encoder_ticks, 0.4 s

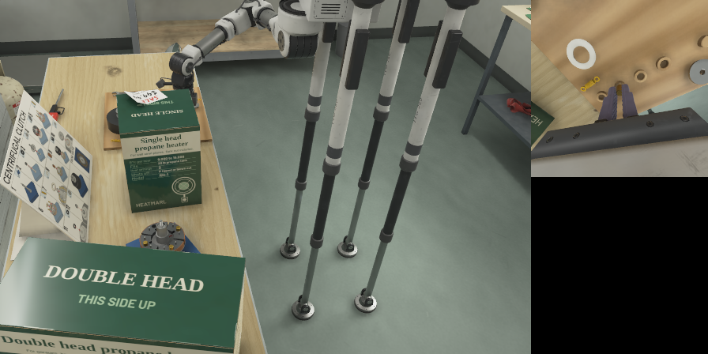R joints 81 84 -110 125 -107 78 58, 592 -117 44, -1 0 -100, -21 -98 0, 10. Torso joints 678. Base. Camera 556 1378 1035, -14 -76 -64, -99 13 6
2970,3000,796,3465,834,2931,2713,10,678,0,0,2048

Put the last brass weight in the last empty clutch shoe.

2975,3025,831,3484,872,2949,2715,0,678,0,0,2048
